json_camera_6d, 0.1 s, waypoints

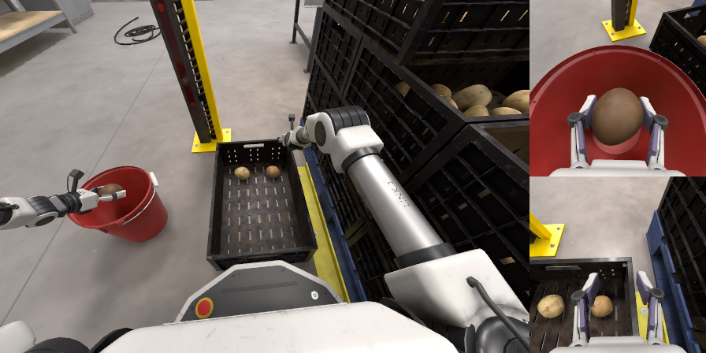R 108 -186 937, -7 -21 98, 100 -8 6, 60. L -585 57 735, 24 -19 95, 95 25 -19, 66. Camera 878, 0 -61 -79
{"right": {"position": [0.108, -0.186, 0.937], "rotation": [-0.066, -0.975, -0.214, 0.995, -0.080, 0.058], "gripper": 0.060}, "left": {"position": [-0.585, 0.057, 0.735], "rotation": [0.204, -0.949, -0.240, 0.948, 0.253, -0.192], "gripper": 0.066}}

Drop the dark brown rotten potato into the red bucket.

{"right": {"position": [0.107, -0.186, 0.937], "rotation": [-0.065, -0.975, -0.214, 0.995, -0.080, 0.059], "gripper": 0.060}, "left": {"position": [-0.585, 0.058, 0.735], "rotation": [0.204, -0.949, -0.240, 0.948, 0.253, -0.192], "gripper": 0.095}}
